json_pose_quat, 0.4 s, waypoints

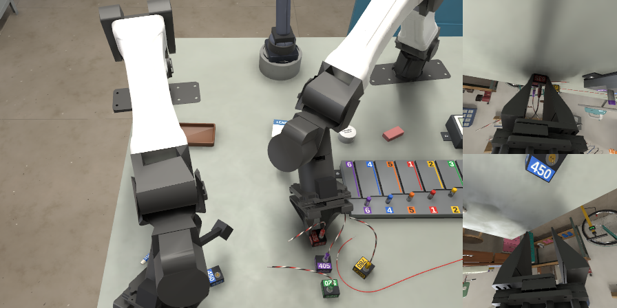R 570 -283 39, 41 -28 -87, 57 82 0, 42. L 449 -27 14, 65 7 -75, -9 100 1, 24. Camera 786 -217 692, -61 8 -79, 13 99 -1
{"right": {"position": [0.570, -0.283, 0.039], "rotation": [0.247, 0.290, 0.922, -0.075], "gripper": 0.042}, "left": {"position": [0.449, -0.027, 0.014], "rotation": [0.350, -0.039, 0.936, 0.022], "gripper": 0.024}}

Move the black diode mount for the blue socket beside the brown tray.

{"left": {"position": [0.450, -0.029, 0.013], "rotation": [0.350, -0.038, 0.936, 0.022], "gripper": 0.042}}
